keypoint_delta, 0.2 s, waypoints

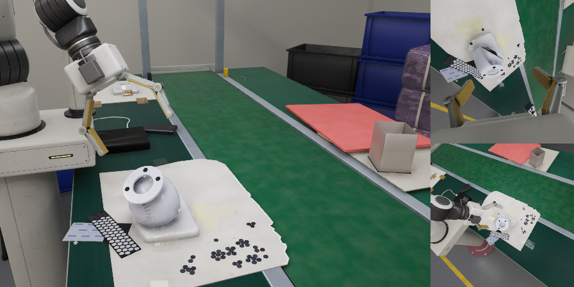R -153 278 693, 49 85 -20, 87 -49 7, 144. Camera 481, 0 39 92, 100 -1 0

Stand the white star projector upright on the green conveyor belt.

R525503527491485454494491451
